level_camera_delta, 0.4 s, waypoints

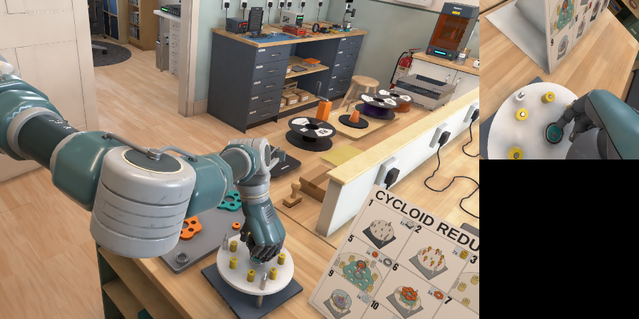R 97 553 568, -23 95 20, 73 31 -62, 28, tips 15 17 125, 15 78 126, 7 43 74, -10 40 66, -22 39 60. Base. Camera 659, 6 51 86, 99 -12 0

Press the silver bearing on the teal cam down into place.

R500490500500500500501t500499500i500499500m500500499r500500500l500500500 B500500500
